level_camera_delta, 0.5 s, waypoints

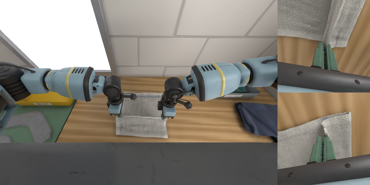R 137 487 212, -1 99 -14, -6 -14 -99, 4. L -108 490 225, 0 99 -14, -5 -14 -99, 4. Base. Head 0 52. Camera 1371, 0 79 62, 100 0 0

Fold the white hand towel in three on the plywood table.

R500502502500500500502 L500501502500500500502 E501499
